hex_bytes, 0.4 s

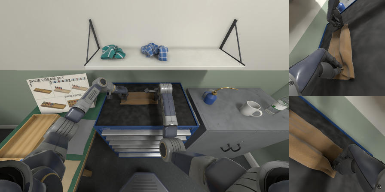R 91 572 520, -4 100 0, -3 0 100, 0, tips 14 38 125, 20 50 126, 4 50 126, -13 47 122, -27 49 110. L -155 572 525, 5 99 10, -91 9 -41, 0, tips 14 -41 124, 24 -50 126, 5 -46 125, -13 -47 122, -28 -49 109. Base. Head 0 46. Camera 1550, 0 72 70, 100 0 0

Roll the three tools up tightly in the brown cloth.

7FC83B7FC800800800CCB7ED6638568199708427FC8FF80F8008CD7FF7F58DD7FF7FC7D17F7800800800CC67DE99485880F6A18397FD6D98128006EE80B7FC70E803800800800800800
